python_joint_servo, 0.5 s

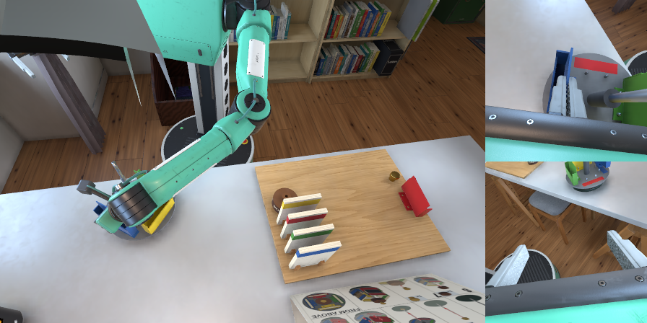R joints -17 52 44 129 -65 86 -38, 383 -367 257, 34 79 -51, 91 -41 -4, 110. L joints 77 14 -72 46 -71 81 -76, 760 35 136, -14 -62 -77, -98 22 0, 2. Torso joints 558. Base. Camera 981 427 790, -58 -12 -80, -25 97 3
right.servo_j([-0.293, 0.905, 0.765, 2.253, -1.127, 1.494, -0.662])
right.gripper.move(0.110)
left.servo_j([1.348, 0.249, -1.250, 0.801, -1.241, 1.414, -1.321])
left.gripper.move(0.002)
torso.move(0.558)
base.move(0.000, 0.000, 0.000)

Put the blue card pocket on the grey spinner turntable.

left.servo_j([1.330, 0.267, -1.246, 0.829, -1.240, 1.396, -1.320])
left.gripper.move(0.000)
